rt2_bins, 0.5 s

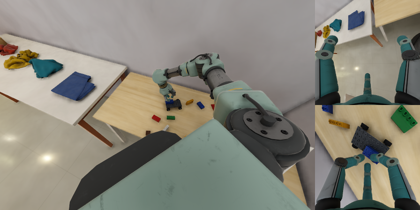R 485 -401 100, -15 -34 -93, 37 85 -38, 18, tips 0 -17 147, 15 8 147, -15 8 147. L 347 465 495, 66 -35 -66, -56 -82 -12, 142, tips 0 82 147, 71 -41 147, -71 -41 147. Base. Head -32 55. Camera 86 -37 756, 49 -30 -82, -53 -85 0

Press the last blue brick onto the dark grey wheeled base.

0 94 77 142 129 127 143 97 128 99 128 153 143 128 103 143 128 128 128 128 128 128 128 0 128 128 128 128 128 128 128 128 128 128 128 128 128 128
